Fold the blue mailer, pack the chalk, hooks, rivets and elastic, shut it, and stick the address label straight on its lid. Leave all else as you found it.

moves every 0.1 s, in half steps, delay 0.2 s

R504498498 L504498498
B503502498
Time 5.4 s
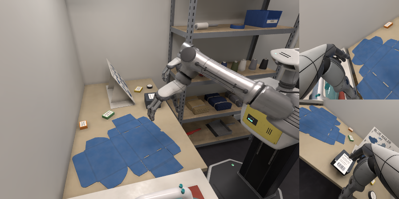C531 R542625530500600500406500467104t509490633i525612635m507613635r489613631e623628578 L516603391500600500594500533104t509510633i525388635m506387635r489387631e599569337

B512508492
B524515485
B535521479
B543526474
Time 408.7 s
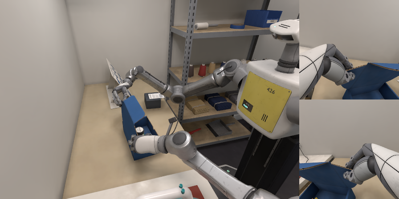C531 R459632455522557421407488466000t517542634i525556636m507556636r489556631e551644503 L486632383466557575593511534000t517459634i524445635m507445635r488446632e586606287

R514500503497528499500t501516494 L512500504503472501500t501483494
R516500502497532499500t501516494 L516500507505466502500t500483494
R516500502497534499500t500516494i498490496 L516500507505466502500t500483494
R518500501495534498500t500517494i498491496 L514500507503466501500t500483494i499508497r501504498e479530534
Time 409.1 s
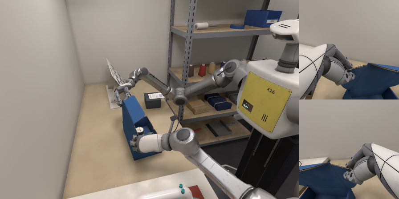C531 R460632455511556418403488479000t517542634i525556636m507556636r489556631e556649503 L487632383455556570588512547000t517459634i524445635m507445636r488446632e585610289

R522502500495534498500t500517494 L515502511503466501500t500483494e475528540
R523502497497534499500t500517494 L518502517504466500500t500483494
R526502494497534499500t500516494 L519502520505466502500t500483494e475552560
R530502490495532498500t500516494 L519502525505464502500t500483493i498507497e476566574
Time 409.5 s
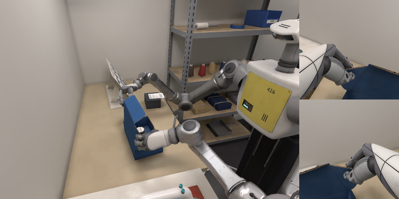C531 R463632456490554416401489505000t517542634i525555636m507556636r489557631e565659501 L489632384438553558573511568000t517459634i525445635m507445636r489444632e582617295

R533504484495532498500t500516494 L517502532504464500500t500483494e478572589
R536504477495534498500t500516494 L514504540503466501500t500483494e479570602
R536504472495530498500t500516494 L510504541503468503500t500484494i498509497r500503499e482560605
R522502476497518499500t500515494i497488495 L506502530503480501500t500484494r500501499e488536570
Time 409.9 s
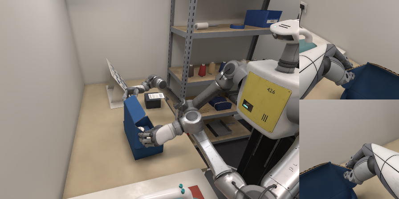C531 R468633455469552420405491531000t517542634i525557636m507556635r489555630e573668493 L492633388425551541553509585000t517459634i526444636m507445635r489447631e578630310

Rt500515494i497488495m500496498 Lt500484494i497511496m500504498
Rt500516494 Lt500484494
Rt500516494 Lt500484494
R504500490t500512496i499491497m499497499 L501502508500502500500t500488496i498509497m499503499
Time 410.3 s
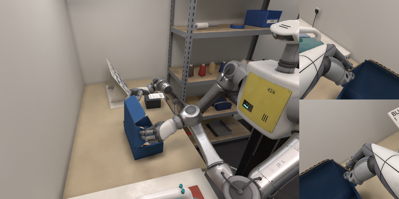C531 R471633453459550424410492543000t517542634i524558636m507555635r489554630e578673483 L493633392420550532541508591000t517459634i525442637m507445635r489448630e576638323

R507502491t500504499i500497499m500499500 L503502512t500496499i500503499m500501500e503508507
R511502489501496502500t500499500i499500500m501500500 L505504513500504500500t500501500i501500500m500499500e507516512
R513504490i499500500m500501500r500501500 L508504514499506503500i500500499r500499500e511520511
R513504490501494502500i500500499r500502500 L507504512i499501499m500500499r500498500e510520509
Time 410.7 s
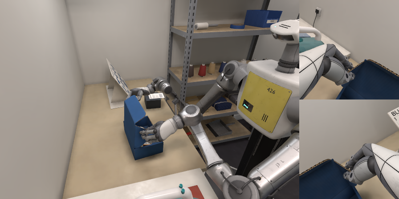C531 R472633453459550424410492543001t517541634i525560637m507556636r489554630e578673483 L494633392419550532541508591001t517459634i525440637m507444636r489448630e576639324

R512504493t500500499m500500499 L507504512t500500499i499501499m500500499r500498500
R513504495498496501500t500498500i500500499m500502499r500504500 L507504512500504500500t500502499i499500499m500498499r500497500
R515502494t499493500i499505499m500508499r500509501 L507502512498506501500t499506500i499495499m500492499r500491501
R515500494501496502500t498489500i499508498m500513499r500510501 L509502511t498511500i499492498m500487499r500487501
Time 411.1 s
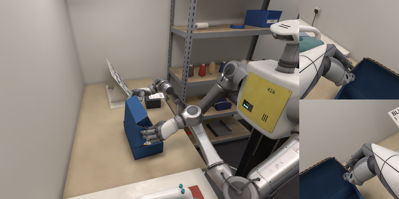C531 R474634452460550423409490541006t517539634i525563637m507559636r489556630e581674484 L495634394419549533542509590007t517462634i525436637m507441636r489446630e578643326

R513502495t498489500i499510498m500513500r500513501 L508502510501504502500t498511500i499490497m499488500
R512502497t498490500i500510497m500510500r500511500 L510502509501504502500t498510500i499490497m499490500r500486501
R514502497498498501500t499492500i500509498m499507501r500512500 L510502509t499508500i500491498m500492500r500488501
R514500497499496503500t499496500i501506499m499505500 L509502507499502503500t499504500i500494499r500490500
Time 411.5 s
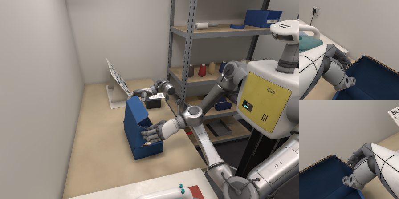C531 R477635452461549422409489540031t515527634i524576635m507573635r489570631e583675485 L497635396420549535545510589031t515473634i524424634m507427635r489433631e578644327

R514500498t500499500 L509502507t500501500i500497500m500497500
R512500497501496502500i501500501 L509500507498504501500t500499500i500500501e510514504
R511500495501488502500t500501500i500498501m500499500 L507500508497514499500i500502501e518520497
R510498494503480501500i500496501 L505500507497522499500i501504501m500502500
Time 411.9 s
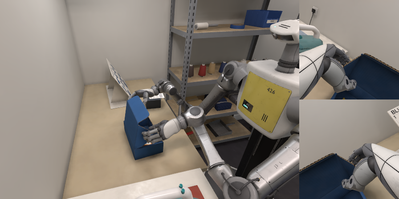C531 R479635452461548421408488538045t514522634i525584633m506581635r489579631e585676485 L499635398420548536546511588045t514478634i524415633m507419635r489421631e579644327

R508498493504474500500i500494501m500498500 L503498507497524499500i501506501
R507498491504472500500i500493501 L501500508497526499500i501508501m500502500
R507500491503474501500i500491500 L500500511497528499500i500510500
R506500493503478501500i500490500 L502500506497524499500i500511500
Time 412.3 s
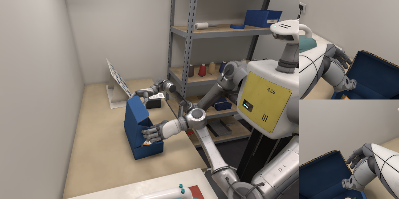C531 R481635451474550418404487523044t514523634i525586635m506580635r489579631e585674492 L499635400427550546559513580044t514477634i525414635m507420635r489421631e582646324

R488496513500500500500i500491499 L502496478500500500500i500508499e506494478
R475492538497522499500 L507492448503478503500i500505500e511504489
R486478566497518499500e495494509 L532478435503482503500i500502500e523506471
R502464584500506500500i500499500 L556466432500494500500i500499500e532496446
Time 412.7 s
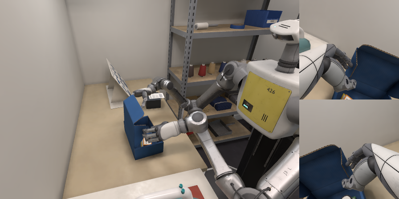C531 R480635452479550416402487517039t514523634i525576635m506579635r489579631e582672498 L499635398430551551564513576038t514477634i525425635m507421635r489421631e583644318

R500464574508492503500i500502500 L549464439495508498500i500497500e531478429
R491472551513478505500i500504500 L525474451489522494500i500496500
R479484522517472504500 L499484466484528493500i500497500
R474492500517470504500 L481492480482530492500
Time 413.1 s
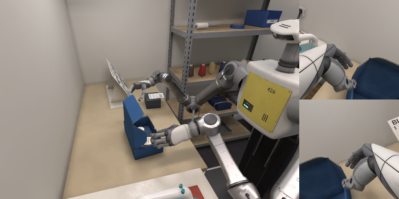C531 R478629468478553418402485516038t514523634i525576635m506579635r489579631e581668506 L508629385431552550564514575038t514477634i525424635m507421635r489421631e589643307

R475496486518468506500 L471496488484532492500
R475498482519468505500 L469498493484534492500e496436458
R476498478519468505500 L470500495482532492500e492432464
R475498476519468505500 L468500496482532492500e488434475
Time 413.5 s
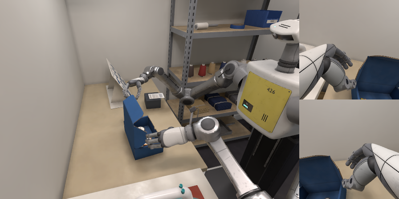C531 R474629468494561421402482494040t514523634i525578635m506579635r489579631e572657516 L505629382445561556579518558039t514477634i525422635m507421635r489421631e592632295

R475500476518470506500 L466500497484532492500e485434480
R475502476518470506500 L465502495484532492500e481432486
R475500476520468507500 L466500497484532492500e477428492
R475500476520468507500 L464498497484532493500
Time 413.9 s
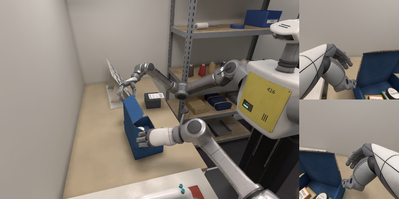C531 R467630463511573433409481464040t514523634i525578635m506579635r489579631e560646517 L497630382466573559593519531039t514477634i525422635m507421635r489421631e589618289

R475500476518470506500 L465498499482532494500
R478498477518472506500 L469500498482530494500
R488496486512482504500 L481498497490518496500
hold
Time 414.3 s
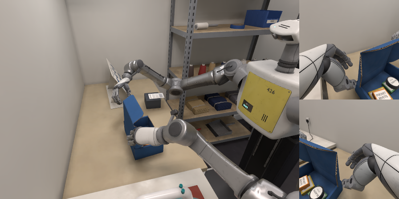C531 R462631459523582448421484440040t514523634i525578635m506579635r489579631e549634512 L490631382484582555599516505039t514477634i525422635m507421635r489421631e584602288

hold
hold
R509498479502502495500 L492498518502500495500
R513500458503502490500 L483498537504502490500
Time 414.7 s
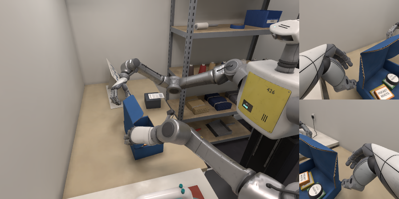C531 R461631458525584452425486436040t514523634i525578635m506579635r489579631e545629510 L488631382488584553599514499039t514477634i525422635m507421635r489421631e581596289

R521500457503500492500 L488498544503502490500
R530498462502500495500 L499498544502500495500e471496534
R534496462 L504498546e474504532
R532496463 L503496544500500500500
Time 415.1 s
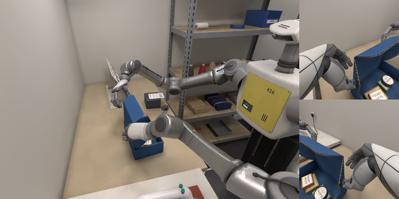C531 R464631451529584454424491436040t514523634i525578635m506579635r489579631e544630508 L486631389494583555600508499040t514477634i525422635m507421635r489421631e576594295

R521498476i500500501 L502498527
R509500490499500498500
Lt500498500
Rt500502500
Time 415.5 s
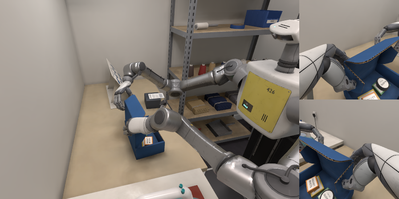C531 R469631445530584454423492436041t514522634i525579636m506579635r489579631e546634507 L486631397495583555600507499041t514478634i525421635m507421635r489421631e572595300

hold
R506498500499500503500 L507500501499498503500t500498500
R520504507496500512500i500499499 L524506505495498513500t500497500
R535510512493498525500 L539510510492500523500
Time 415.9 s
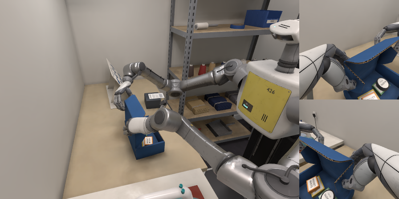C531 R469631445530583453423492436041t514522634i525579636m506579635r489579631e546634507 L486631397494583555600508499041t514478634i525421635m507421635r489421631e572595300

R538512513490498528500 L541512511490500528500
R534512510488500529500t500502500 L534514510491500530500
R529516508488500529500i500498500 L528516510492500529500
R527518508490500528500t500502499e549554499 L528518510490500528500e517556504
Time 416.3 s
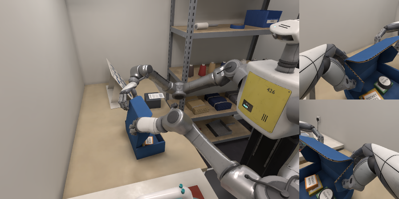C531 R475633447516584449427475437041t514523634i525579635m506579635r489579631e554642511 L492633399479585549597525498039t514476634i525420635m507421635r489421631e575603298

R526520506490500528500 L527522508490500528500e518556506
R524520505491500525500 L523520508491500525500i500502500e518556506
R514512503495500513500t500501500i499497500 L515512505495500515500t500499500e511536506
R506504500 Lt500500499e503514503
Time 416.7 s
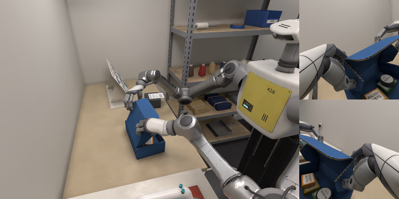C531 R479637449497582442434455439040t514523634i525580635m506579635r489579631e566654513 L497637400462582543590544496039t514476634i525420635m507421635r489421631e579616298

Li499503500
hold
Lt500500501
R504502500498500505500 L504502500500500504500t500499501
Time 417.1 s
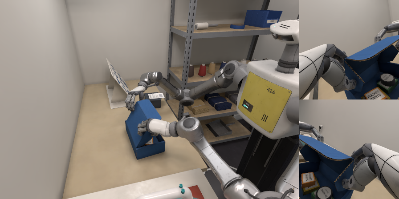C531 R480638449495581441436452440040t514523634i524579636m506579635r489579631e569657513 L498638401458581542588548495040t514477633i525421636m507421635r489421631e580620299

R512510504495500515500i500497499 L512510504495500515500
R520518507493500525500 L519520505491500525500
R523522508490500528500 L522524506490500528500
R522524506490502528500t500501501i500497500 L519526505490500528500i501502499e526552511
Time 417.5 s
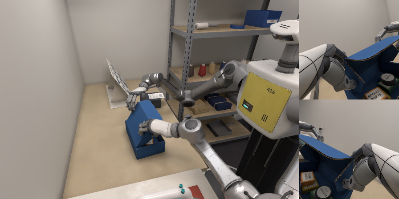C531 R481639450489579439440446441040t514523634i524579635m506579635r489580631e572659512 L499639401453578540584554494040t514478634i524421636m507421635r489421631e582623299

R519526503490500528500 L518528506490500528500e528552510
R516528502490500528500 L516528507492502527500e529554514
R513528501488500529500i500498500 L512528504492500529500t500498499e531554513
R512524502491500525500 L512526504491500525500e527546513
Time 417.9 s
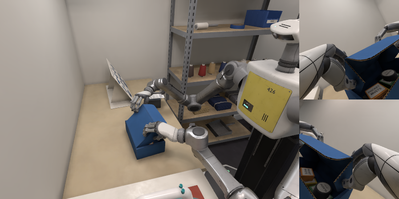C531 R485644451473570434453430446040t514522635i525578635m506579635r489580631e583667510 L502645402437570534571570489040t514478635i525422635m507421635r489421631e587635301

R508514499495500513500t500501499 L507516501495500515500i499501500e516526508
R504504498 Le506508504
hold
hold
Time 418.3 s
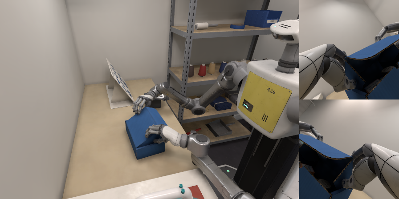C531 R486648452463561430463421451040t514522634i525578636m506579635r489579631e591672506 L504648403427561531560579485039t514477634i525422635m507421635r489421631e592643304

R501500497t500502500 L502500499i500501500
Re498494496 Lt500498500i500501501e503498503
Re502486495 Le506494504
R503500497i500499499e506480493 L500500500i500501500e509490507
Re507476491 Le512488508
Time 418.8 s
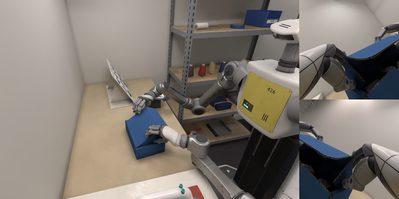C531 R486648452463561430463421451040t514523634i525578636m506579635r489579631e591672506 L504648403427561531560579485039t514477634i525422635m507421635r489421631e593643304

Re507474491 Le512484508
Re505474491 L502500499e509484507
R502498499e504478494 Li501500500e509488505
Re500486496 L502498499
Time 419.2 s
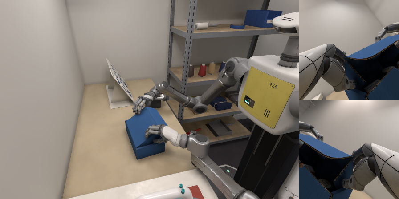C531 R486648451463561430463421451040t514523634i525578635m506579635r489579631e593667505 L504648403427561531560579485039t514477634i525422636m507421635r489421631e595640305

Lt500499501
Ri500499501
hold
Li499500500
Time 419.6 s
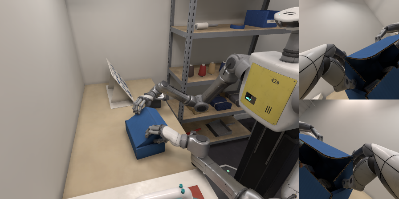C531 R486648451464561430463421451040t514523634i525579635m506579635r489579631e594664504 L504648403427561531560579485039t514477634i525421636m507421635r489421631e597638306

Rt500501500
Lt500499499e505508507
Le528540521
L503500501500500500500e552570542
Ri500498499 L503498501e561578555
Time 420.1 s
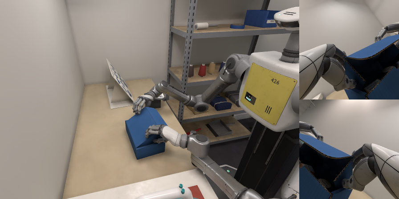C531 R486648452463561430463421450040t514523634i525579636m506579635r489579631e594664504 L504648403427561531560579485039t514477635i525421636m507421635r489421631e597639306

Le561574564
Le559568569
Le554560573
L502498499e549552577
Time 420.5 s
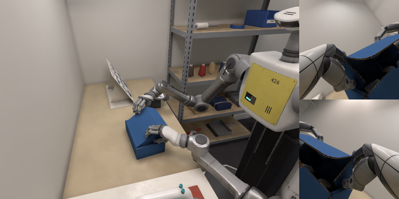C531 R486648452464561430463421450040t514523634i525579635m506579635r489579631e594664504 L504649403428562531560578485039t514477634i524421636m507421635r489421631e609654316

Rt500500499 Li501501499e538540567
hold
Lt500499500
Rt500499500i500499500 Lt500499500
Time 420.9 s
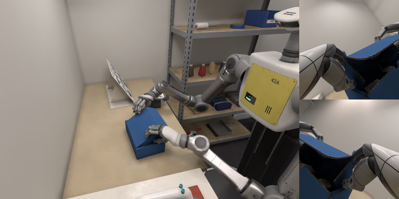C531 R486648452464561430463421450040t514523634i525579635m506579635r489579631e594664504 L504649403428562532560578485039t514477634i525421635m507421635r489421631e619665330

Rt500505500i500497500m500498500r500497500 Lt500499500i500501500
Rt501510499i499495499m500497499r500494500 Lt500499500
R501482519t500507499i499496499m500499499r500497500 L504498494t500499500
R499458546t499500500i500501500m500503500r500503500 L505496487t500499500
R512438540504502498500t498491501i501507501m500507501r500509500 L506496489t500500501i499502500
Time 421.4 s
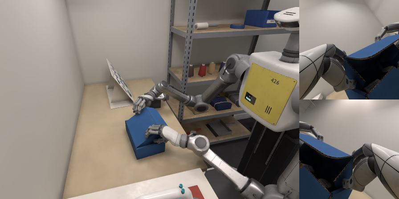C531 R486648452463561430463421450037t514524634i525578635m506577635r489576631e594664504 L504648403427561531560579485040t514477634i525421635m507421635r489421631e620665331

R531428511508506493500t498490501i501508501r500508500 Lt500501500
R539440484514512486500r500505500 L503498497i499503501
R534460473518518482500
R527472472520520481500e490498496
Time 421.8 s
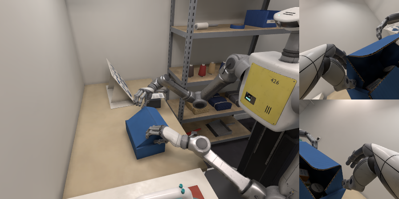C531 R489637459464564433460424449046t514520634i525582636m506583635r489583631e593661512 L504648401428561531560579485040t514477635i525421635m507421635r489421631e620665330

R523478471520520481500 Lt500499500
R522480469520520479500 Li500502499
R522482469520520479500
R522482469520518479500 L502500499500502500500i500502499
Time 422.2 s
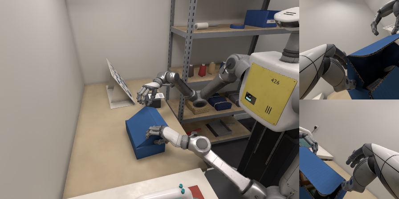C531 R495631453466579449442439446050t513518634i525584636m506584635r489585631e592660512 L504648401427561531560579485040t514478634i525421636m507421635r489421631e620665330

R522484469521518478500
R520484470521520478500
R521484472522520480500 L503498501
R520486470522520480500
